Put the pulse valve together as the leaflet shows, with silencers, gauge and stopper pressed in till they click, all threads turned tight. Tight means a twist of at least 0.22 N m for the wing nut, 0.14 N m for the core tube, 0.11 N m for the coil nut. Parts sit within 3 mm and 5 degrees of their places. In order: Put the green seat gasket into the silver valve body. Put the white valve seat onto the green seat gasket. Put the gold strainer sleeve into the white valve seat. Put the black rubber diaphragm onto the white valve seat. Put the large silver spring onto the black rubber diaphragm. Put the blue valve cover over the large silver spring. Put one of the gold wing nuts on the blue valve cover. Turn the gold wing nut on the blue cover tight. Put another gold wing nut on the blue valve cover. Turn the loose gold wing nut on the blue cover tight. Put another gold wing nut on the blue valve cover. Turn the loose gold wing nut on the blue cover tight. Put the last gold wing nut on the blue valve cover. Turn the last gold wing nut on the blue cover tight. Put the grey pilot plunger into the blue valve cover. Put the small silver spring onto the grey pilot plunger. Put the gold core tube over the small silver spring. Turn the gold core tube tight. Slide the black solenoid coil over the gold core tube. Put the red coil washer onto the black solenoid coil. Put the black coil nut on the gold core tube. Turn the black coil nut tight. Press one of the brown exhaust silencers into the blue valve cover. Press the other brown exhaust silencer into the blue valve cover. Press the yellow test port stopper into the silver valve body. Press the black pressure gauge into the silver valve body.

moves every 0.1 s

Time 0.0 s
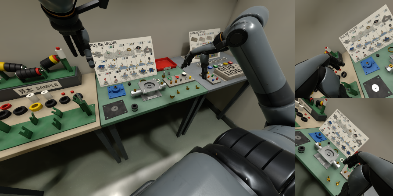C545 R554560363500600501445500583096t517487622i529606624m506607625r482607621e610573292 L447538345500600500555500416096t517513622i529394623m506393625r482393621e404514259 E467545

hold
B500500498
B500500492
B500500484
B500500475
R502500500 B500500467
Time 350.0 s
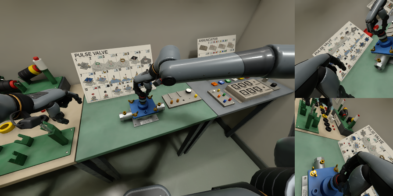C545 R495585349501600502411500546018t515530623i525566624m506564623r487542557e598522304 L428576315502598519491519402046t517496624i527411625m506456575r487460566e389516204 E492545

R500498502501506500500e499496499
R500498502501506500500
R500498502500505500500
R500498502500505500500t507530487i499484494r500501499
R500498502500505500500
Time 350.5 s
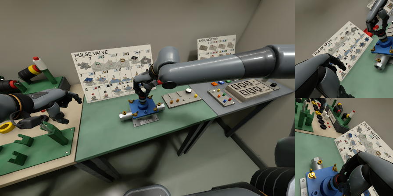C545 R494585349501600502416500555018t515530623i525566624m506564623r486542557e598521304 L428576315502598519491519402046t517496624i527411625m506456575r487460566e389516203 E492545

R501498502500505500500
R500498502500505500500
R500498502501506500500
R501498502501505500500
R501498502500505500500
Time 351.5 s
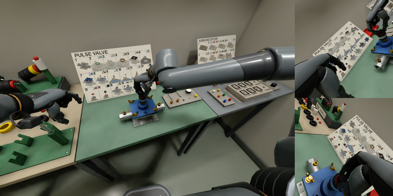C545 R495585349501600502427499568018t515530622i525566624m506564623r486543556e598522304 L428576315502598519491519402046t517496624i527411625m506456575r487460566e389516203 E492545

R500500500500499500500
hold
hold
hold
hold
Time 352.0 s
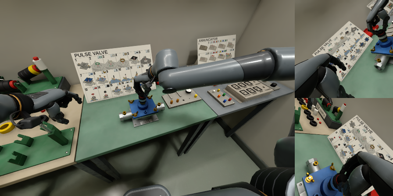C545 R494585349500600502426499567018t516531622i525566624m506564623r486543556e598522304 L428576315502598519491519402046t517496624i527411625m506456575r487460566e388516203 E492545

R500500500500499500500t505522492i499488496m500490496
R500500500500498500500t502507498i500496499m500497499
R500499500500496500500t500499500i500501500m500501500
R500500500500492500500i500501500m500501500
R500500500500481499500t500499500i500502500m500502500
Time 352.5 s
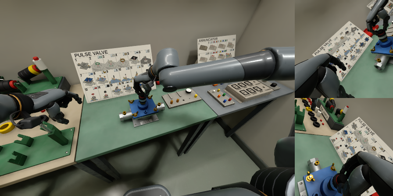C545 R494585349500600502422499562022t516528623i525568624m506566624r486543556e598522304 L428576315502598519491519402046t517496624i527411625m506456575r487460566e389516203 E492545

R500500501500472499500t500498500i500502500m500502500
R500500501500479500500t500494500i500505500m500506500r500499502
R500500500t500493500m500506500r500498506
Rt500495501i500502501m500504501r500497507
Rr500498507
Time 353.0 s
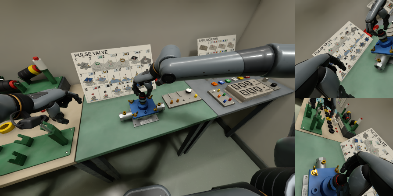C545 R494585349500600502408499538034t516522623i526573625m506572624r487541561e598522304 L428576315502598519491519402046t517496624i527411625m506456575r487460566e389516203 E492545

Rt501500501i500499500r500499505
Rr500500503
hold
Rr500500501
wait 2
R500498499t500506500i500495500m500494500
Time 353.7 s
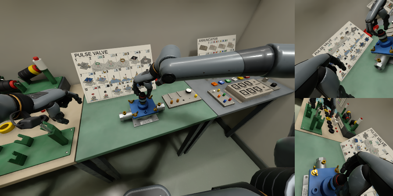C545 R494585349500600502408500539034t517522624i526572625m506572625r487540566e598522304 L428576315502598519491519402046t517496624i527411625m506456575r487460566e389516203 E492545

Ri499490500m500489500
R499498500t500506500i499493500m500495500
Rt500505500i500499500m500498500
Rt500506499i500496499m500496499
R501500500t502520494i499489497m500489496r500501498
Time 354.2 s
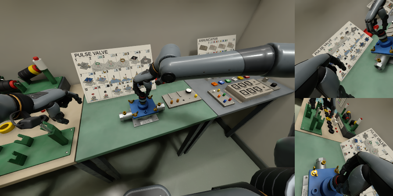C545 R494584349500600502408500539022t517527624i525566625m506565625r487540566e598522304 L428576315502598519491519402046t517496624i527411625m506456575r487460566e389516203 E492545

R500500500500501500500t503532487i499482494m500483493r500500497
R500500500500502500500t504533486i498481494m500483492
R500500500500503500500m500483493r500500497
R500499500500504500500t504530488m500484493r500500497
R500499500500508500500t503528489i499483494m500485494r500500497
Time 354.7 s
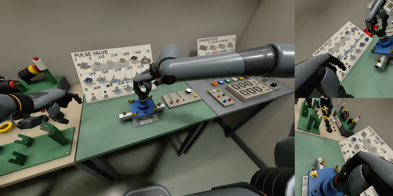C545 R494585349500600502410500544019t517529624i525565625m506564625r487540562e598522304 L428576315502598519491519402046t517496624i527411625m506456575r487460566e389516203 E492545

R500500500500511500500t503525490i499485495m500486494r500500497e501496498
R501500500500512500500t503523492i499487496m500488495
R501499500500513500500t504521493i499488496m500489495r500501497
R501499500500513500500t505520494i499489497m500489496
R501500500501513500500t505519494
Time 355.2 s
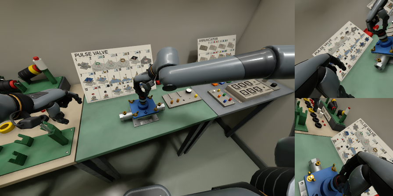C545 R494585349501600502423499563019t514529623i525564625m506564625r487541558e598521303 L428576315502598519491519402046t517496624i527411625m506456575r487460566e389516203 E492545

R501499500501513500500t506519494i499490497r500501499
R502499500500513500500
R502500500500513500500t507519494r500501499
R502499500500512500500
R502499500500508500500
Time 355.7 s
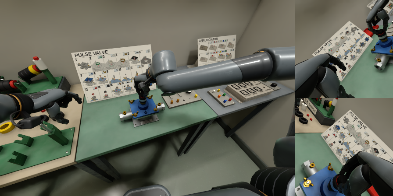C545 R494585349501600502438498578019t514529623i525564625m506565625r487542557e597522305 L428576315502598519491519402046t517496624i527411625m506456575r487460566e389516203 E492545

Rt508520494i499489497m500488495r500501500
hold
R502499500500501500500
hold
hold
R501500500500500500500t509519494
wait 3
Rt508517495i499491497m500490496
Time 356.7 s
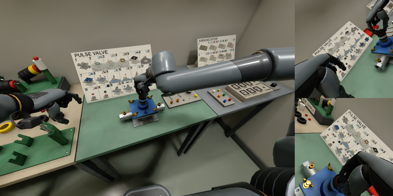C545 R494585349500600503438498579019t515529623i525563625m506564625r486543557e597522305 L428576315502598519491519402046t517496624i527411625m506456575r487460566e389516203 E492545

R502499500499499499500t503507499i500496499m500496499
R502499500499497499500t499500500i500501500m500501500
R502500500500493500500t499499500i500501500m500501500
R502500500500481500500t500498500i500502500m500501500
R502500500500472499500t500498500i500502500m500502500
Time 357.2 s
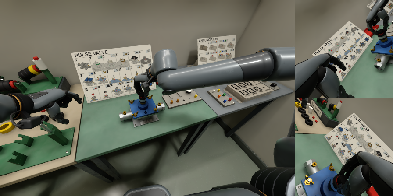C545 R494585349501600502427499569023t515527624i525566625m506567625r486543557e598522304 L428576315502598519491519402046t517496624i527411625m506456575r487460566e389516203 E492545

R501500501500479500500t500496500i500504500m500504500
Rt501495500i501506499m500507499r500498504
Rm500505499r500499505
Ri500503500r500499505
Rt501499500i500500501m500499500r500499505
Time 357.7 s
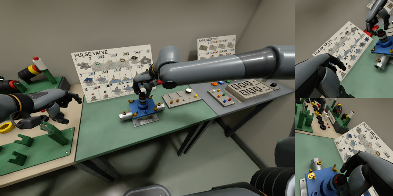C545 R494585349500600502416499554035t516522624i526573624m506573625r487542561e598522303 L428576315502598519491519402046t517496624i527411625m506456575r487460566e389516203 E492545

Ri500499500m500499500r500499505
Rt501506500i500495500m500495500r500499504
Rt500507500i499493499m500490500
R499500500t500505500m500495500
Rt500504500i499494500m500495500
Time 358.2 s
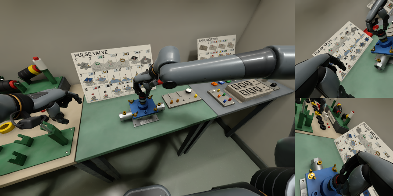C545 R494585349500600502416499554023t516526624i525567625m506566625r487540566e598522303 L428576315502598519491519402046t517496624i527411625m506456575r487460566e389516203 E492545

Rt501505499i500498500m500497499
Rt502519494i499492498m500490496r500500498
Rt503527491i499489496m500488495r500500497
R500500499500501500500t503525491i499489496
R500500499500503500500t503525491i499487496m500487495r500500497
R499500499500504500500t504526491r500500497
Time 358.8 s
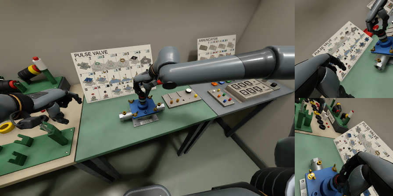C545 R494585349500600502417499556019t516529623i525566624m506564624r487540563e598522303 L428576315502598519491519402046t517496624i527411625m506456575r487460566e388516203 E492545

R499500500500506500500i499486496
R500500500500509500500t505527490r500500497
R500500500500512500500m500486494
R500500500500513500500t506529488i499485495r500501497e497497501
R500500500500513500500t507530488m500485493
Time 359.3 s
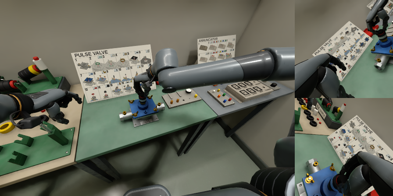C545 R494585349500600502428499569018t514529623i525564624m506564625r487541559e597522304 L428576315502598519491519402046t517496624i527411625m506456575r487460566e389516203 E492545

R500500500500513500500t507529489r500501498
R501499500500513500500i499487496r500501499
R501499500500513500500t508527490i499488496m500486494r500501499
R501500500500513500500t509526490i499489496r500501499
R501500500500513500500t509525492i499490497m500487495
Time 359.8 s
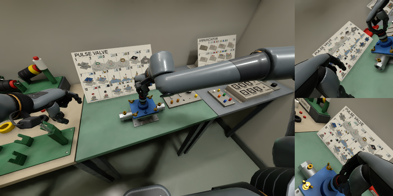C545 R494585349501600502446499584018t513529623i525564624m506564625r486542557e595522306 L428576315502598519491519402046t517496624i527411625m506456575r487460566e389516203 E492545

R501499500500511500500t510524492
hold
Rt509523492
Rm500488495
hold
R501500500500500500500t504512497i500495499m500494498
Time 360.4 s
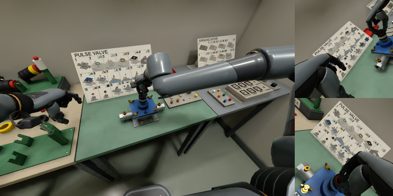C545 R494585349501600502454499589018t515529623i525564624m506564625r486543556e594522307 L428576315502598519491519402046t517496624i527411625m506456575r487460566e389516203 E492545

R501500500500499500500t499500500i500499500m500499500
R501500499500498500500t500499500i500501500m500501500
R501500500500496500500t500499500i500501500m500501500
R501500500500487500500t501498500i500502500m500502500
R501500500500474500500t501498500i500502500m500502500e509498492
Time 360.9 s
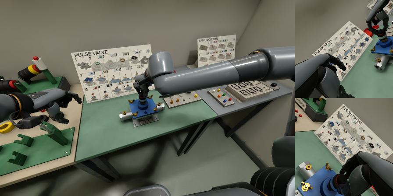C545 R494585349501600502444498583023t514527623i525567625m506566625r486543556e596522306 L428576315502598519491519402046t517496624i527411625m506456575r487460566e389516203 E492545

R500500500500474500500t501493500i501507500m500507500r500499504
R500499500500486500500t502495500i501507499m500506499r500499505
Ri500504500m500504499r500499505
Ri500499500r500499505
Ri500498500r500499505
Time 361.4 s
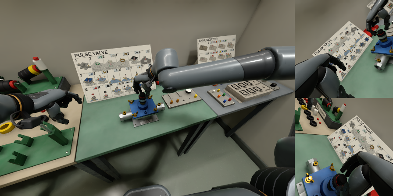C545 R494585349500600502426499567035t516521623i526573625m506573624r487541562e598521304 L428576315502598519491519402046t517496624i527411625m506456575r487460566e389516203 E492545

R500500500r500499504
Rt500503500i500498500m500498500r500499503
Rt500509500i499493500m500492500
R500501500t500503500i500497500m500497500
Rt501509498i500496499m500496499r500500499
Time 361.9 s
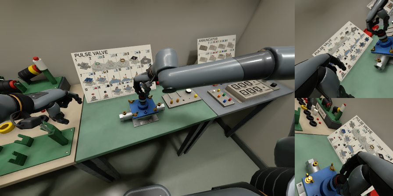C545 R494585349500600502426499568024t517526623i525568625m506567624r487540567e597521304 L428576315502598519491519402046t517496624i527411625m506456575r487460566e389516203 E492545

Rt502521493i499490497m500491496r500500497
Rt504533487i499483495m500484494
Rt504533486i499483494m500485494r500500497
Ri499483495r500500497
Rt505532486r500500497
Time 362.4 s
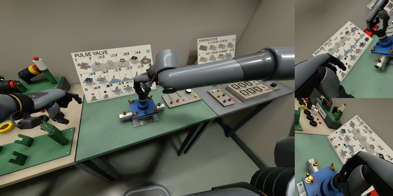C545 R494585349500600502426499568018t516530622i525565624m506565623r487540562e598522304 L428576315502598519491519402046t517496624i527411625m506456575r487460566e389516203 E492545

Rr500500497
Rr500500497
R499500501500501500500
R499500501500502500500i499483494m500486494r500501498
R500499500500504500500
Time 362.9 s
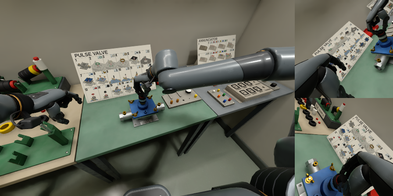C545 R494585349500600502428498569018t516530622i525565624m506565623r487540558e597522304 L428576315502598519491519402046t517496624i527411625m506456575r487460566e388516204 E492545

R500500500500505500500
R500500501500508500500r500501499
R500499501500511500500
R500500500500513500500
R500500500500513500500t508533486r500501499
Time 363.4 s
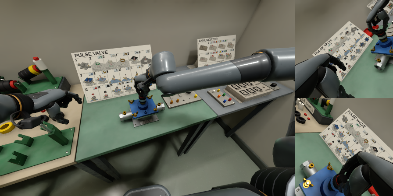C545 R494585349500600502441498581018t513530622i525565624m506565623r487542557e596522305 L428576315502598519491519402046t517496624i527411625m506456575r487460566e389516203 E492545

R500500500500513500500
R500500500500513500500
R500500500500513500500t511532486
R500500501500513500500e491495504
R501499501500513500500t512531487i499484495
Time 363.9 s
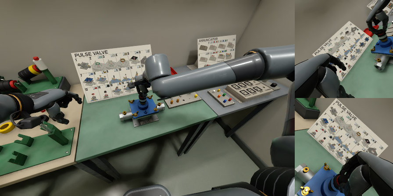C545 R494585349500600502461498592018t512530622i525564624m506565623r486542557e593521307 L428576315502598519491519402046t517496624i527411625m506456575r487460566e389516203 E492545

R501499501500512500500
R501499501500508500500
hold
Rt513531487i499487495
hold
Rt511523492i499490497m500489496
Rt503508498i500497499m500496499
R502499500500499499500t499500500i500501500m500501500
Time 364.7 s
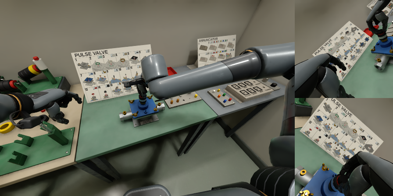C545 R494585349500600502469498595019t512529622i525564624m506566624r486542557e591521308 L428576315502598519491519402046t517496624i527411625m506456575r487460566e389516203 E492545

R502500500500497499500t499499500i500501500m500501500
R502500500500492500500t500499500i500501500m500502500
R502500500500481500500t500498500i500502500m500502500
R501500501500472499500t501493500i501505500m500506500r500499502
R501500501500479500500t503493500i501507500m500504500r500499505
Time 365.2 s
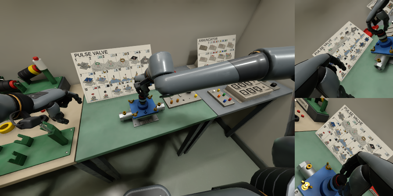C545 R494585349501600503442498582029t512524623i526569624m506571624r487542558e595522306 L428576315502598519491519402046t517496624i527411625m506456575r487460566e388516203 E492545

Rt504495500r500499505
R499500499500498500500t503499501i500502501r500499506
Rt502500501r500499505
Ri500499500r500499504
Rt501503500i500497499m500498500r500500503
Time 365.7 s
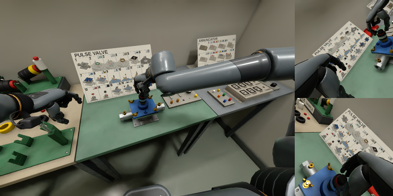C545 R494585349501600503439498579034t516521624i526572625m506572624r487540566e596522305 L428576315502598519491519402046t517496624i527411625m506456575r487460566e389516203 E492545

Rt501509500i499494500m500493501
R500500500499500500500t500511500i499490500m500490501
Rt501508498i500496499m500497499r500500499
R500499500t502519494i499491497m500493496r500500497
Rt504532487i499486495m500487493
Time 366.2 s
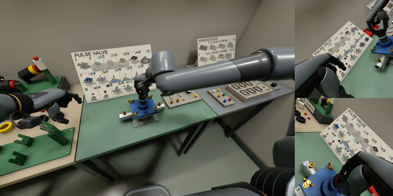C545 R494585349501600502439499579020t517529623i525566624m506565624r487541565e596522305 L428576315502598519491519402046t517496624i527411625m506456575r487460566e389516203 E492545

Rt504534486i499484495m500485494r500500497
Rt504534485i499482494m500485494r500500497
Rr500500497
Rr500500497
Rr500500497
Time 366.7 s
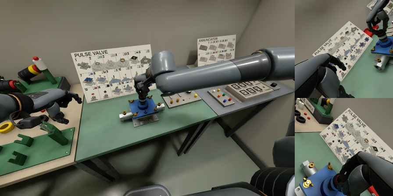C545 R494585349501600502439499580018t517530623i525566624m506565624r487541560e596522305 L428576315502598519491519402046t517496624i527411625m506456575r487460566e388516203 E492545

R500499501500501500500
R500499501500502500500t504532486r500501497
R500499500501503500500
R500499500501504500500
R500499501500508500500t504531487i499484495m500486494r500501499
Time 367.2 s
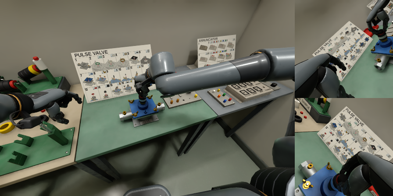C545 R494585349501600502444498583018t516530623i525565624m506565624r487542557e596522305 L428576315502598519491519402046t517496624i527411625m506456575r487460566e389516203 E492545

R500498501500511500500
R500498501500513500500e493495504
R500499501500513500500t506530488i499485495m500486494r500501500
R501499501500513500500t507529488
R501498501500513500500t508528489i499487496m500487495
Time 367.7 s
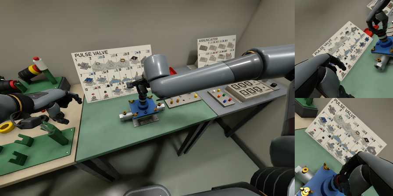C545 R494585349501600502464499593018t513530623i525564624m506565624r486543557e592521308 L428576315502598519491519402046t517496624i527411625m506456575r487460566e389516203 E492545

R501499500501513500500
R501499500501513500500
R501499500500514500500t509527490i499488496
R502499500500513500500t510526490
R502499500500508500500m500487495
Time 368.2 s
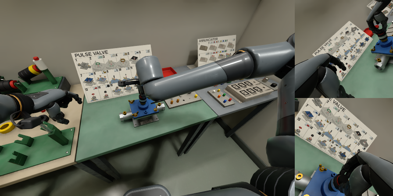C545 R494585349501600503485497599018t511531623i525564624m506566624r486543557e588521310 L428577315502598519491519402046t517496624i527411625m506456575r487460566e389516203 E492545

Rt512525491i499489497
hold
hold
R501500500500500500500
Rt513525491m500488495
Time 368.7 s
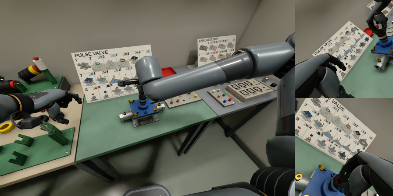C545 R494585349500600503485497599018t513530623i525565624m506566624r486543557e587521311 L428576315502598519491519402046t517496624i527411625m506456575r487460566e389516203 E492545

hold
hold
hold
R501499500t506517495i499492498m500492497
R501499500499500500500t501504499i500498499m500498499
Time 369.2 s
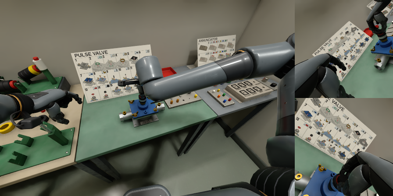C545 R494585349500600502485498599019t517530623i525565625m506565624r486543557e587521311 L428576315502598519491519402046t517496624i527411625m506456575r487460566e389516203 E492545

R501499500500498500500t499499500i500501500m500501500
R501499500500493500500t499499500i500501500m500502500
R501499500500481499500t500499500i500502500m500502500
R501499500500472499500t500498500i500502500m500503500
R501499500500479500500t500493500i501506500m500506500r500499502
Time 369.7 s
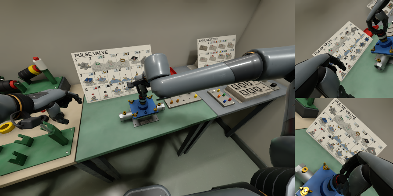C545 R494585349501600503457498590026t516526623i525568625m506569624r486543557e593522308 L428576315502598519491519402046t517496624i527411625m506456575r487460566e388516203 E492545

Rt500493500m500504500r500498506
Rt501495500i500503500r500497507
Rt501499500r500498506
Rr500499504
Rr500500503
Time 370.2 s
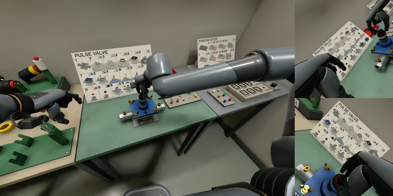C545 R494585349501600502454498589035t517521623i526572625m506572624r487540565e594523307 L428576315502598519491519402046t517496624i527411625m506456575r487460566e389516203 E492545

R501501500t500506500i499494500m500495500
Rt500511500i499489500m500489500
R500501501t501508499i500496499m500496499
Rt502520494i499491497m500492497r500500497
Rt504531487i499485494m500488494
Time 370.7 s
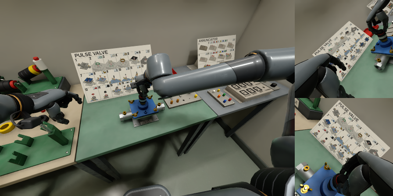C545 R494585349501600502455498589020t517529623i525567624m506565623r487540565e594523307 L428576315502598519491519402046t517496624i527411625m506456575r487460566e389516204 E492545

Rt504533485i499483494m500486494r500500497
Rt504533486i498481494m500486494r500500497
R499499501500501500500t505532486m500486494r500500497
R499499500500502500500r500500497
R499499500500504500500r500500497
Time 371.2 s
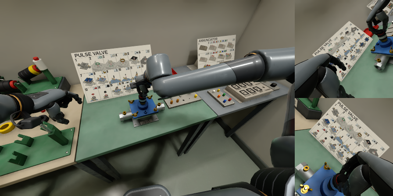C545 R494585349501600502456498590018t516530623i525566624m506564623r487540560e594523307 L428576315502598519491519402046t517496624i527411625m506456575r487460566e388516203 E492545

R499499500500507500500
R499499500500511500500r500501498e492496504
R500499500500513500500t506528489i499484495m500488495r500501498
R500499500500514500500t508530487i499483494m500487494
R500499500500515500500t508530488r500501499
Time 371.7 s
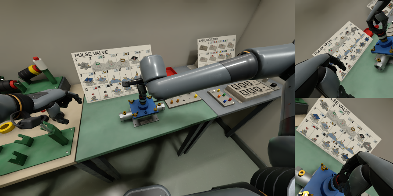C545 R494585349501600502477498597018t514530623i525565624m506565624r487541557e590522309 L428576315502598519491519402046t517496624i527411625m506456575r487460566e389516203 E492545

R501499501500515500500t508529488i499484494m500487494
R501499500500515500500i499485495r500501499
R501499500501515500500
R501499500501515500500t511529488r500501499e487495505
R502499500500515500500
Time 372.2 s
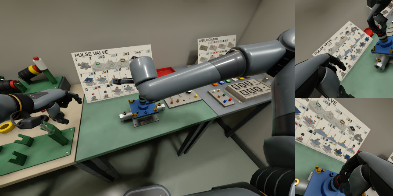C545 R494585349501600503503497600018t512531622i525564624m506566624r486543556e584521312 L428576315502598519491519402046t517496624i527411625m506456575r487460566e389516203 E492545

R502499500500512500500
R502499500500507500500
hold
Rt513529488m500486494
hold
hold
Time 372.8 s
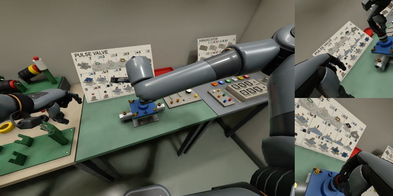C545 R494585349501600502511497599018t515530623i525565624m506565624r486543556e581520314 L428576315502598519491519402046t517496624i527411625m506456575r487460566e389516203 E492545

R501500500500500500500
hold
hold
hold
Rt506518494i499491497m500492497
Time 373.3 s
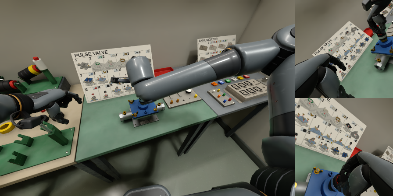C545 R494585349501600503510497599018t516530623i525565624m506565624r486543556e581520314 L428576315502598519491519402046t517496624i527411625m506456575r487460566e389516203 E492545

R502499500500499500500t501503500i500498500m500499500
R502499500500497500500t499499500i500501500m500501500
R502500500500493500500t500499500i500501500m500502500
R501500500499481500500t500499500i500502500m500502500
R501500500499472499500t500499500i500502500m500503500
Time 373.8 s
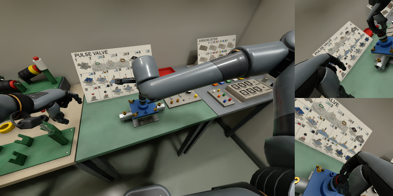C545 R494585349501600502490498599024t516527623i525567624m506567624r486543556e585521312 L428576315502598519491519402046t517496624i527411625m506456575r487460566e389516203 E492545

R501500500500479500500t500493500i501506500m500505500r500499503
R501500500500491500500m500504500r500498506
Rr500498508
Rt501499500i500501500r500498506
Ri500499500r500499505
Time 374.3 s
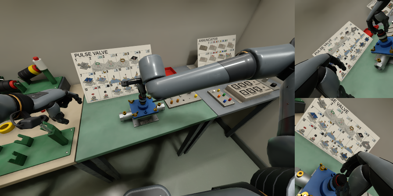C545 R494585349501600502477498597035t517521623i526573624m506572624r487540564e590522310 L428576315502598519491519402046t517496624i527411625m506456575r487460566e389516203 E492545

hold
Rt500506500i500495500m500496500
R500500499t500511500i499490500m500490500
Rt500504500i500499500m500499500
Rt501514496i500494498m500495498r500501498
